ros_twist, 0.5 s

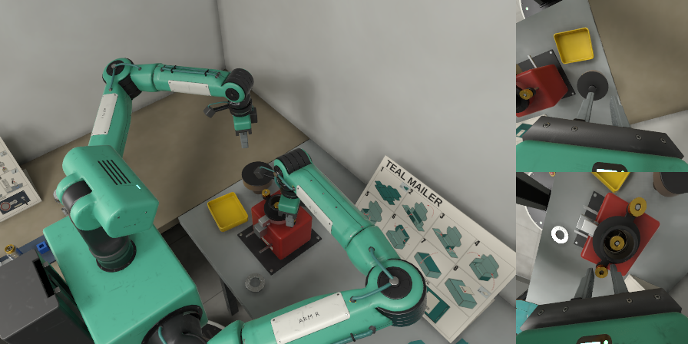R 488 -34 181, -1 0 -100, 80 60 0, 31. L 536 257 222, 0 0 -100, 50 87 0, 31. Base. Camera 62 -536 1142, 36 55 -76, 80 -59 -5

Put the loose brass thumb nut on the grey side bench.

right_twist: {linear: {x: 0.000, y: 0.001, z: 0.000}, angular: {x: -0.02, y: -0.01, z: -1.92}}
right_gripper: {position: 0.031}
left_twist: {linear: {x: 0.000, y: 0.000, z: 0.000}, angular: {x: 0.00, y: 0.00, z: 0.00}}
left_gripper: {position: 0.031}
cmd_vel: {linear: {x: 0.000, y: 0.000}, angular: {z: 0.000}}
